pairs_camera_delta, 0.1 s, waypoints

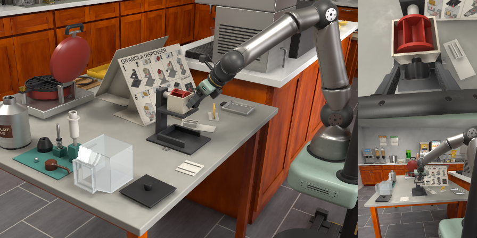R 58 -64 1456, -55 57 61, 54 -32 78, 63. Base. Camera 709, 4 -91 -41

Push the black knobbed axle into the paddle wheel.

position x=+0 y=+0 z=+0 rotation rx=+0.0 ry=-0.4 rz=+0.0 grip=+1 | base forward=+0 left=+0 turn_left=+0.0
